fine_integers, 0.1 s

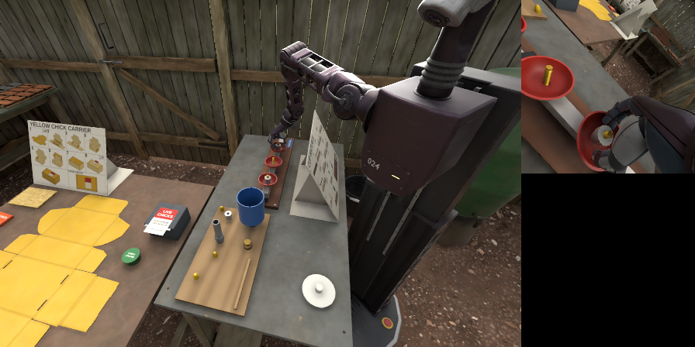R 19 -581 98, -11 9 -99, 77 -62 -14, 39, tips 12 14 104, 20 65 105, 5 64 105, -8 34 53, -18 33 47. Base. Camera 603 221 758, -39 -65 -65, -85 53 -3
1932,-58089,9793,-27161,-13036,964,3851,1191,1357,10372,1967,6520,10514,496,6416,10483,-821,3396,5314,-1815,3306,4675,0,0,0

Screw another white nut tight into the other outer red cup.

2241,-57907,12013,-27042,-13277,967,3903,1252,1360,10471,1969,6515,10514,592,6516,10583,-822,3413,5474,-1816,3310,4778,3,-4,0
